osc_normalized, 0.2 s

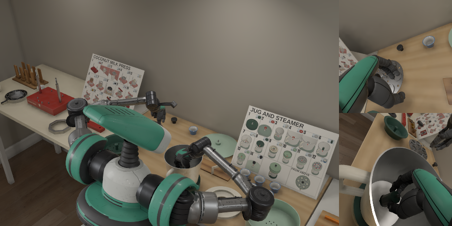R 410 5 88, -1 -1 -100, 29 96 -1, 20, tips 14 28 124, 24 62 125, 6 64 125, -10 42 56, -22 42 51. L 585 264 146, -1 0 -100, -90 -43 1, 38, tips 15 -20 124, 24 -73 125, 6 -74 125, -10 -40 66, -21 -39 60. Base. Camera -666 -752 1234, 67 51 -54, 60 -80 -2

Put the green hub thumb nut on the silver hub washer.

[0.000, 0.000, -0.003, -0.010, -0.007, -0.623, 0.89, 0.000, 0.000, 0.000, 0.000, 0.000, 0.000, 0.000, 0.000, 0.000, 0.000, 0.000, 0.000, 0.000, 0.000, 0.000, 0.000, 0.000, 0.000, 0.000, 0.000, 0.000, 0.20, 0.000, 0.000, 0.000, 0.000, 0.000, 0.000, 0.000, 0.000, 0.000, 0.000, 0.000, 0.000, 0.000, 0.000, 0.000, 0.000, 0.000, 0.000]
